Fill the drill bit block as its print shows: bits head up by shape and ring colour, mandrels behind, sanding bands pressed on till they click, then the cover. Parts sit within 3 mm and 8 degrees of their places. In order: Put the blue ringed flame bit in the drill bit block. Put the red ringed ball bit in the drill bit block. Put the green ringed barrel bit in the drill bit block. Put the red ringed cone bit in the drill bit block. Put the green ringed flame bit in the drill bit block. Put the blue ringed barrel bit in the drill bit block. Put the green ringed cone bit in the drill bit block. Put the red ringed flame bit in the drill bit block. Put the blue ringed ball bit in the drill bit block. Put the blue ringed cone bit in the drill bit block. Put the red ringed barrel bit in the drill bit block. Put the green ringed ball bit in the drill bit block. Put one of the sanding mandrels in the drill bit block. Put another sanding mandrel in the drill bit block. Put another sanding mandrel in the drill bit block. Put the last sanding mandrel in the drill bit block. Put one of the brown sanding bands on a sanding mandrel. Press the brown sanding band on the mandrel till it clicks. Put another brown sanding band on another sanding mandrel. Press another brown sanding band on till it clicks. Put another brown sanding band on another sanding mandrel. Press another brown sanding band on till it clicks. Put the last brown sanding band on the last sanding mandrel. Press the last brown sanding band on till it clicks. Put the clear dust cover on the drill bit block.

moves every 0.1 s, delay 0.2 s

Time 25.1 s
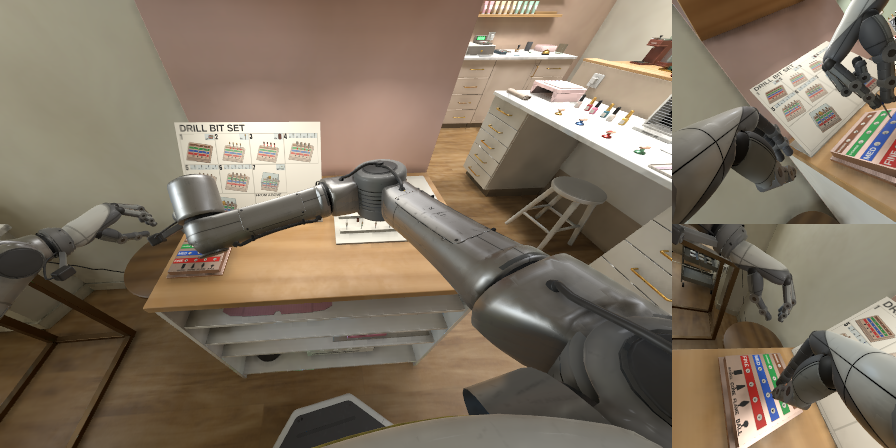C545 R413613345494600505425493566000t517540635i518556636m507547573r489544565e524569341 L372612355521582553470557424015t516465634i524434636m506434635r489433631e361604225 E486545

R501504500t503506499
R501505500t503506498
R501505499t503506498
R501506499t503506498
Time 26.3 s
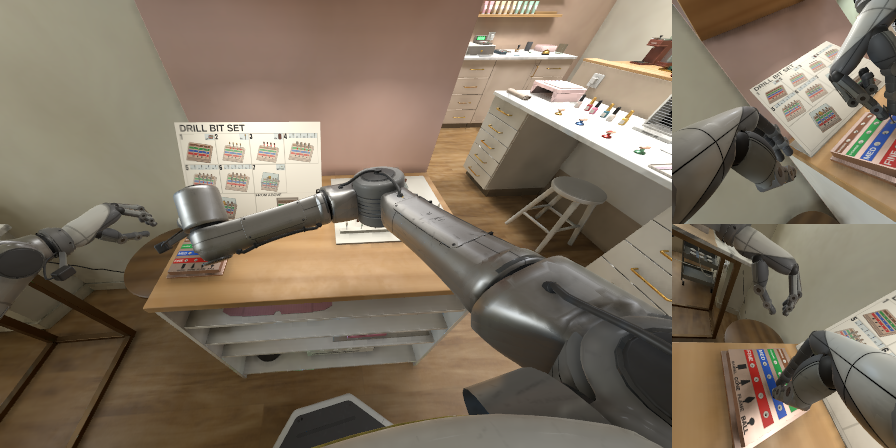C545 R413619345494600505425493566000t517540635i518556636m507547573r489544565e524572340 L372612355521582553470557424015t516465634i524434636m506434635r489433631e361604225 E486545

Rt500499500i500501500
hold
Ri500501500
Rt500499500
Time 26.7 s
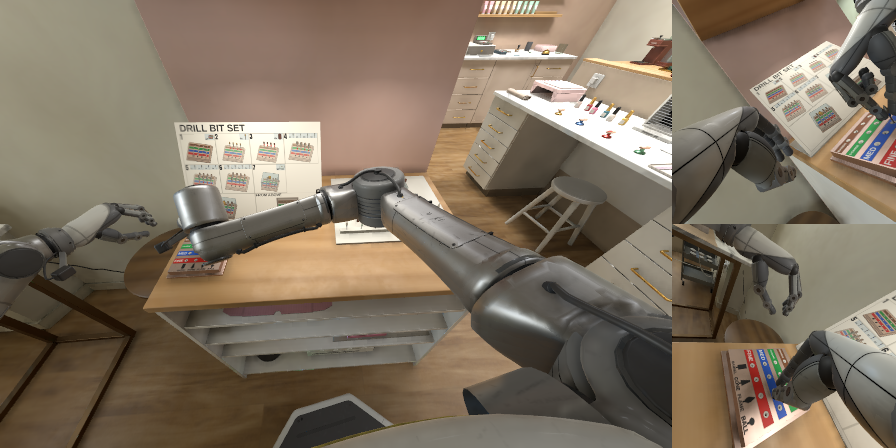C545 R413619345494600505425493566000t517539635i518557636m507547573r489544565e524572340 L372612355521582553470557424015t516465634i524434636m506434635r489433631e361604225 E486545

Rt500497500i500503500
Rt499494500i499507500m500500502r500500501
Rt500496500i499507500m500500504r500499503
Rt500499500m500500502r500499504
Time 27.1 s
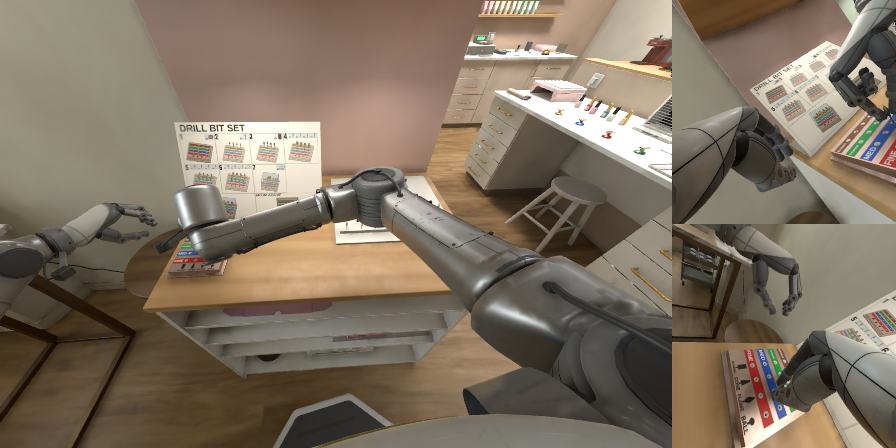C545 R413619345494600505425493566000t516536635i518559636m507547573r489544566e524572340 L372612355521582553470557424015t516465634i524434636m506434635r489433631e361604225 E486545

Rt500502500m500500502r500499504
Rm500500502
hold
R501498499m500500502
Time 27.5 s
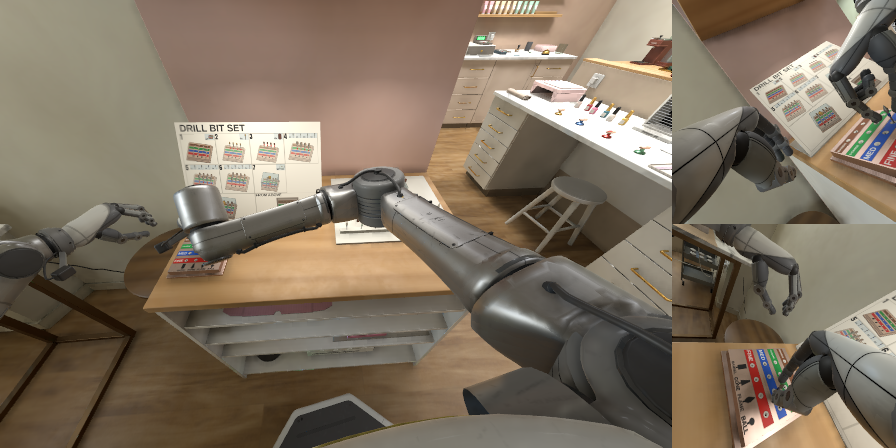C545 R413619345494600505425493566005t516535635i517565636m507547578r489543570e524572340 L372612355521582553470557424015t516465634i524434636m506434635r489433631e361604225 E486545

R501497499m500500502
R501490499
R503481500
R515475502500499500500
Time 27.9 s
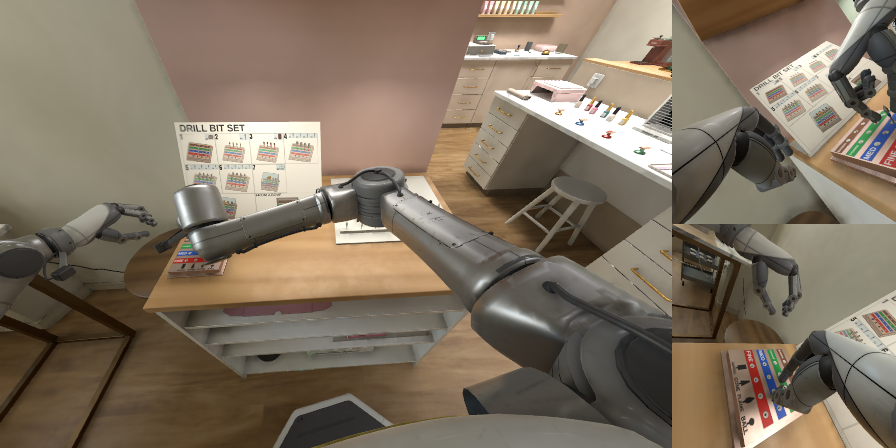C545 R413618345494600505425493566004t516535635i517565636m507547580r489543571e524572340 L372612355521582553470557424015t516465634i524434636m506434635r489433631e361604225 E486545

R531476505500497500500e527485512
R546484508500494500500e545487515
R554493509500493500500
R558499509499493499500
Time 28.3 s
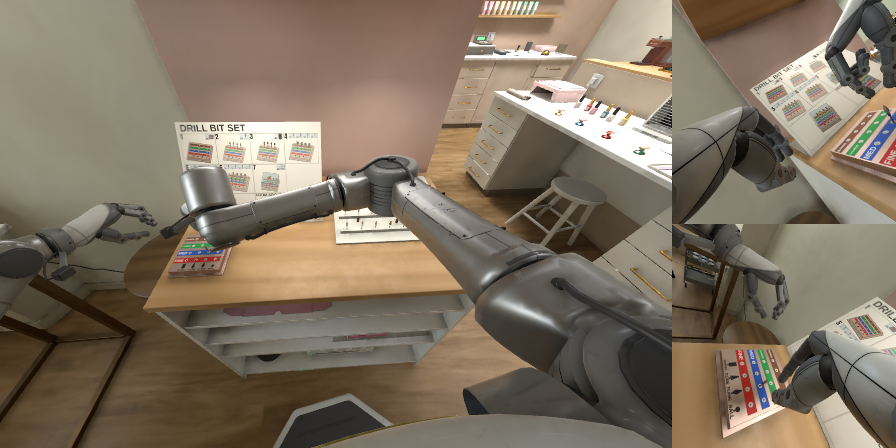C545 R424609347494600505422492562004t516535635i517565636m507547580r489543571e535566345 L372611355521582554470557424015t516465634i524434636m506434635r489433631e361604225 E486545

R559500509499492499500
R559500510500491499500
R559500510500491500500e562491498
R559500510499491500500e561488494
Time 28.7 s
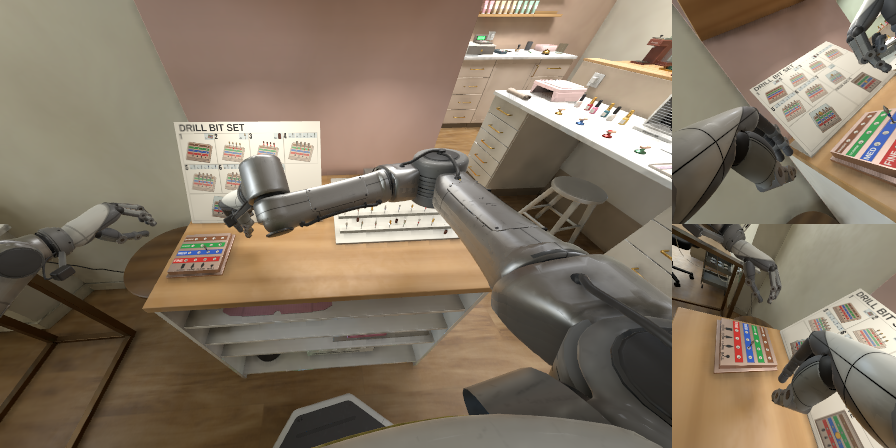C545 R447608351494600504416492553004t516535635i517565636m507547580r489543571e560566347 L372611355521582554470557424015t516465634i524434636m506434635r489433631e361604225 E486545

R559500510499491499500
R558499510499491499500
R558500510499490499500
R559500510499490500500
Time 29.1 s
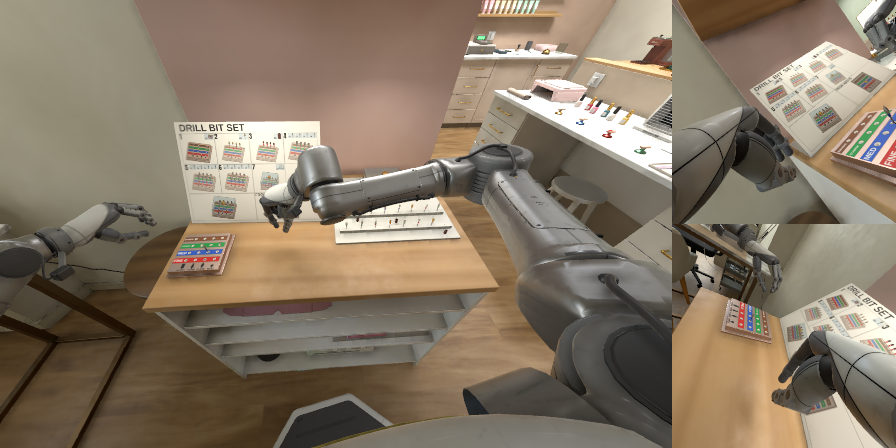C545 R470608356494600503410493542004t516535635i517565636m507547580r489543571e585561343 L372611355521582554470557424015t516465634i524434636m506434635r489433631e360604225 E486545

R559499510500490500500
R559500510500491500500
R559500510500490500500e543471473 Le500499503
R559499510499490500500
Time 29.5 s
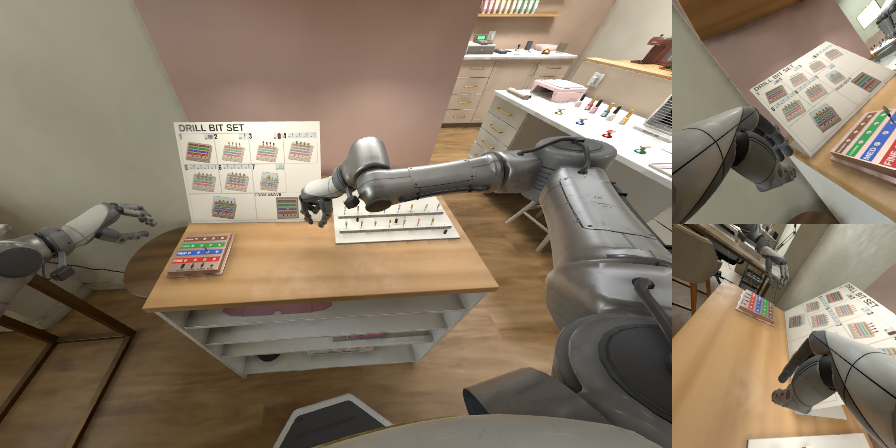C545 R493608360493600503405493529004t516535635i517565636m507547580r489543571e607553334 L371611355521582554470557424015t516465634i524434636m506434635r489433631e360604225 E486545

R558499510499491499500
R558500510499491499500
R558500510500491499500
R558499510500491500500
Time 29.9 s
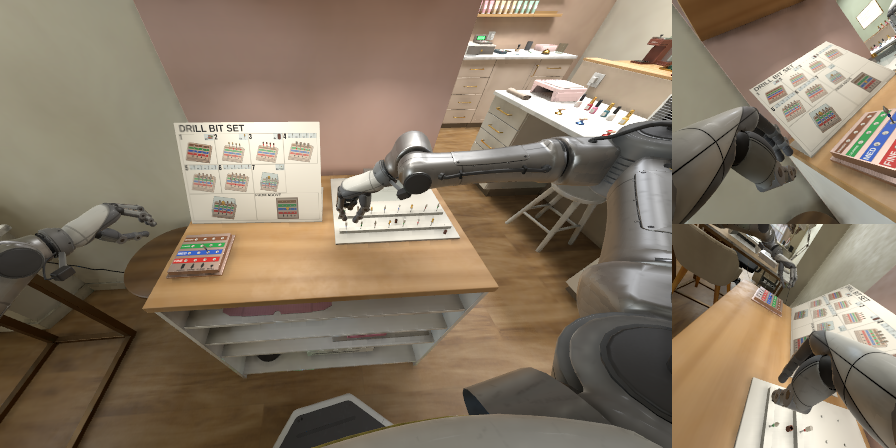C545 R517609364493600501402493516004t516535635i517565636m507547580r489543571e622543322 L371611355521582554470557424015t516465634i524434636m506434635r489433631e360604225 E486545

R558499510499491500500
R558500510499492500500
R558500510499492499500
R556500510500493499500e510496486
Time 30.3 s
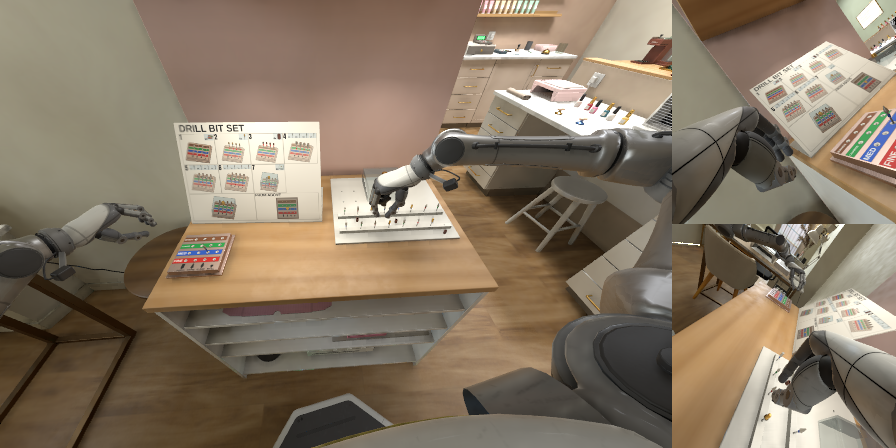C545 R540609368492600501400492504004t516535635i517565636m507547580r489543571e631540312 L371611355521582554470557424015t516465634i524434636m506434635r489433631e360604225 E486545

R553500509500493499500
R541503507500495499500
R527506504499497499500
R514506502
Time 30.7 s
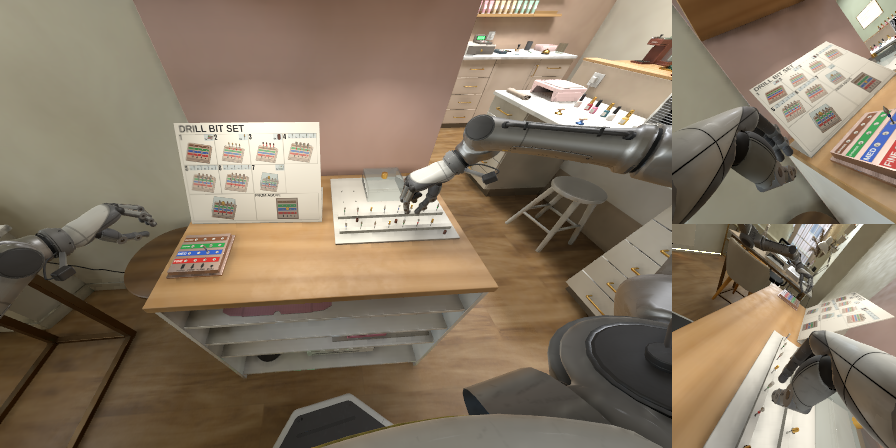C545 R560609372492600500400492495004t516535635i517565636m507547580r489543571e635539306 L371611356521582553470557424015t516465634i524434636m506434635r489433631e360604225 E486545

hold
hold
hold
hold
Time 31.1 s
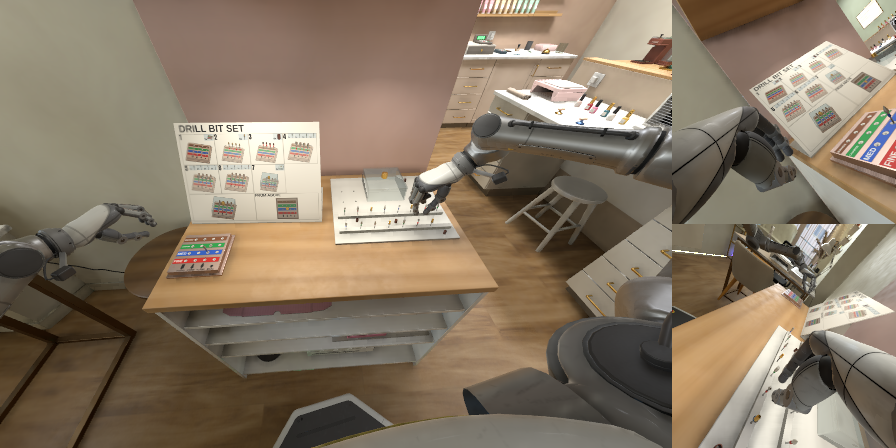C545 R564611373493600499400493494004t516535635i517565636m507547580r489543571e635540306 L371612355521582553470557424015t516465634i524434636m506434635r489433631e360604225 E486545

hold
R499499499
hold
R499499498
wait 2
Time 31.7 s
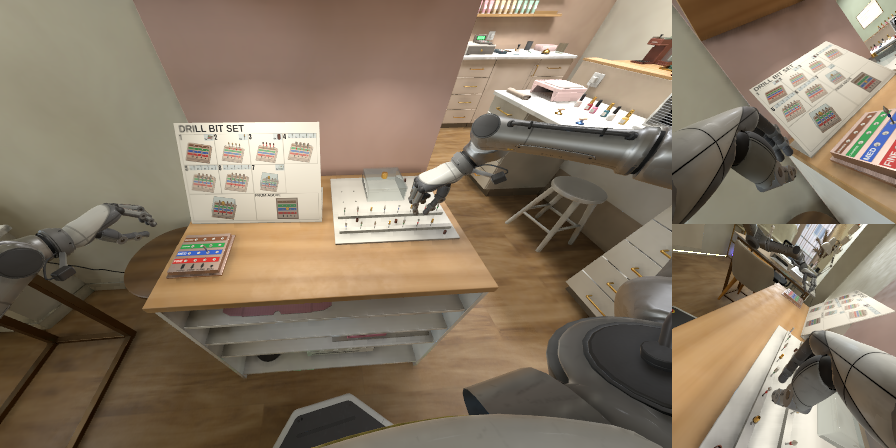C545 R564611373493600499400493494004t516535635i517565636m507547580r489543571e635540306 L371612355521582553470557424015t516465634i524434636m506434635r489433631e360604225 E486545

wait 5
R500507498t500501500
R499514496t500499500i500502500
R499518496
R499515497
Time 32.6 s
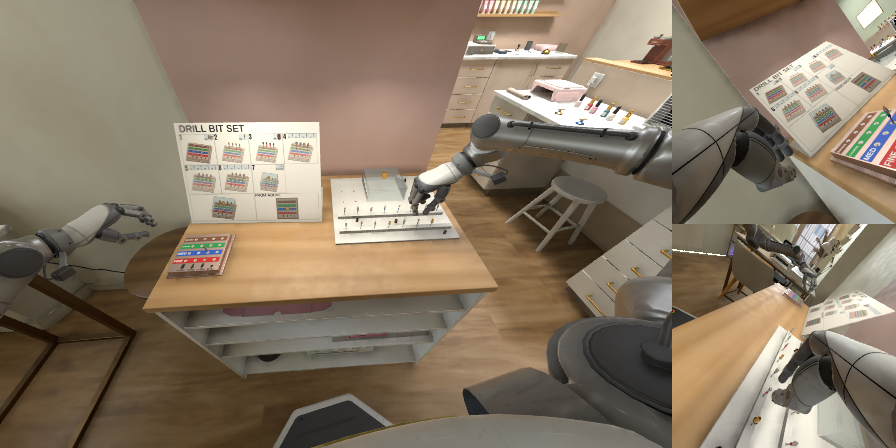C545 R564613372493600499400493494004t516536635i517565636m507547580r489543571e635541306 L371612356521582553470557424015t516465634i524434636m506434635r489433631e360604225 E486545

R500510498
hold
hold
hold
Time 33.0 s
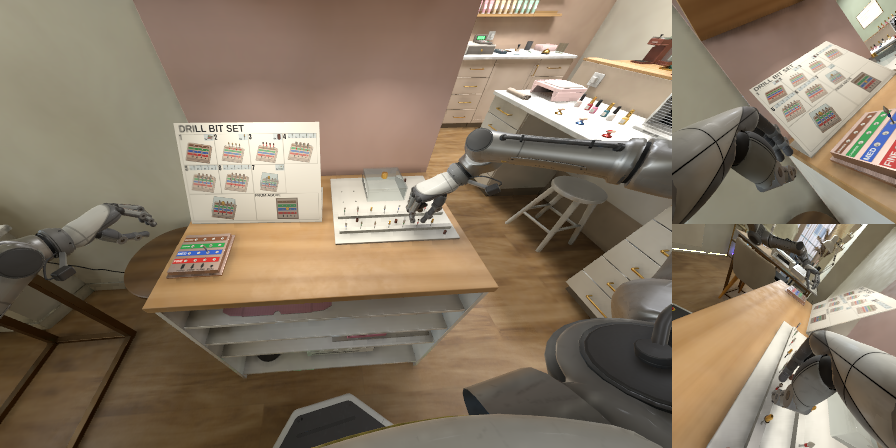C545 R563619371493600499400493494006t516535635i517567636m507547580r489543571e635543306 L371612355521582553470557424015t516465634i524434636m506434635r489433631e360604225 E486545

hold
Rt501504500i500497500
Rt501507500i500494500
Ri500494500
Rt501506500i501493500
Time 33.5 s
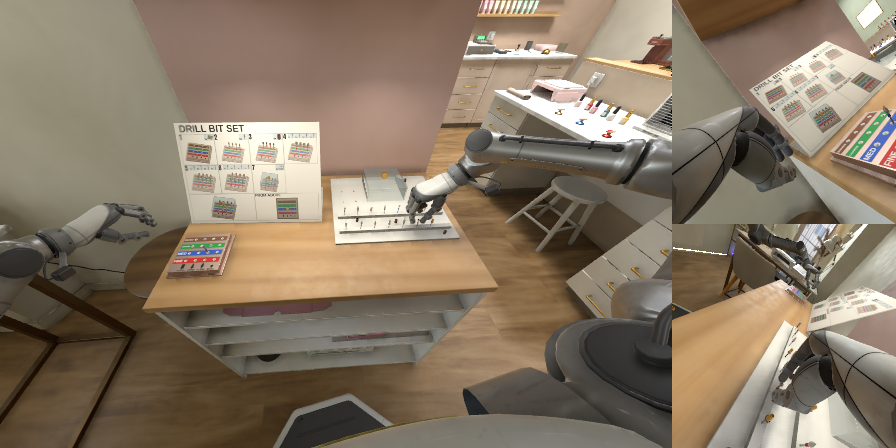C545 R563618371493600499400493494001t516538635i517564636m507547580r489543571e635543306 L371612355521582553470557424015t516465634i524434636m506434635r489433631e360604225 E486545

Rt501506500i501493500
Rt501505498i501495498m500500499
Ri501495498m500500497r500501498
Ri501497498m500500496r501500497
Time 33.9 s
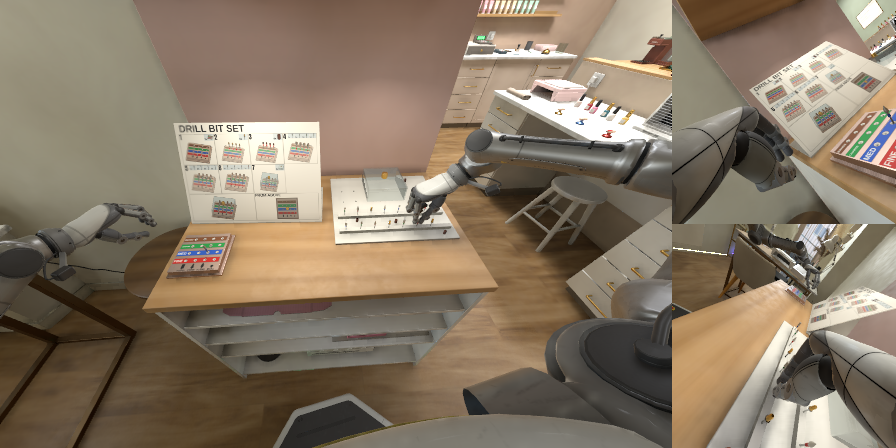C545 R563618372493600499400493494000t517542636i518558636m507547580r489543571e635543306 L371612355521582553470557424015t516465634i524434636m506434635r489433631e360604225 E486545

Rt501507498i500500499r501500497
R500498499i500500499m500500497r500501497
R500493499
R500486499
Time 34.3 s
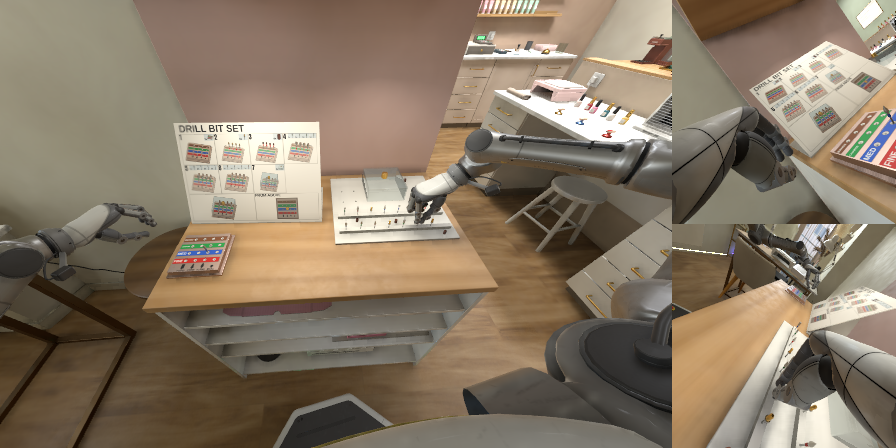C545 R563618371493600499400493494000t517540635i518555635m507547576r489544567e635543306 L371612355521582553470557424015t516465634i524434636m506434635r489433631e360604225 E486545

R499476498
R495470497
R480472494500502500500e497489502
R463479491500505500500e493491508
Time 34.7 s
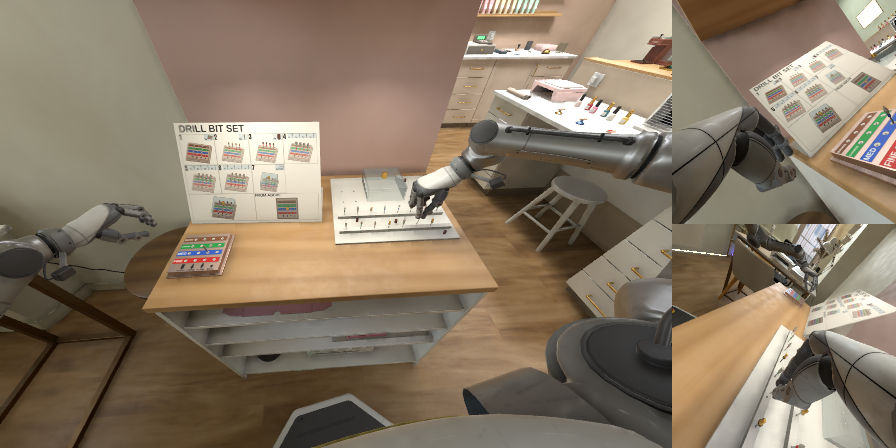C545 R562610371493600499400493494000t517540635i518555635m507547574r489545566e635539305 L371611355521582553470557424015t516465634i524434636m506434635r489433631e360604225 E486545

R451488489500506500500
R447495488500507501500
R445499487500508501500t502508498i500501499m500500499r500500499
R445499486501508501500
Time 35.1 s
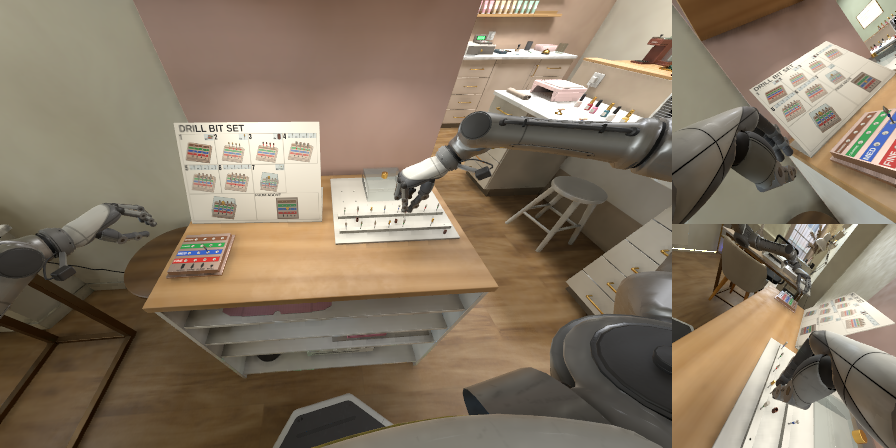C545 R545604367494600500400494502000t517540635i518555635m507547574r489545566e633537309 L371611356521582553470557424015t516465634i524434636m506434635r489433631e360604225 E486545

R446499486501509501500e481504523
R446499486501509501500e478504525
R445500486501509501500
R446500487501509501500
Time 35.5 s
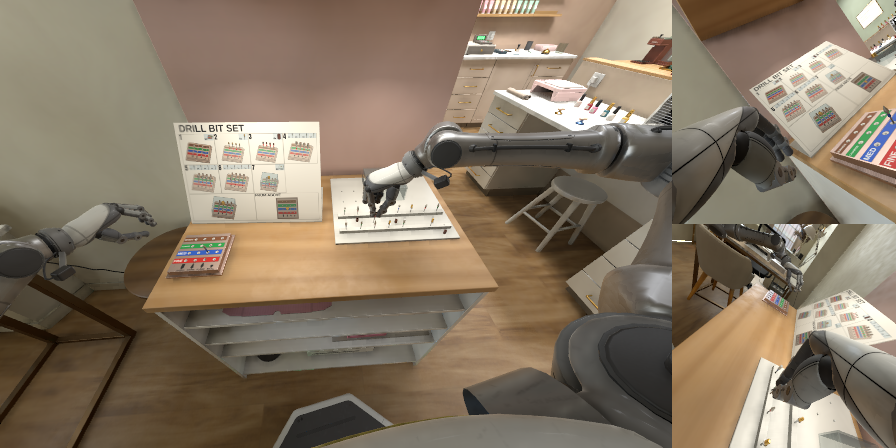C545 R522604362494600501401494514000t517540635i518555636m507547574r489545565e625539318 L371611355521582553470557424015t516465634i524434636m506434635r489433631e360604225 E486545

R446500487500510501500
R446500487500510501500
R446500487501510501500
R445500487501510500500
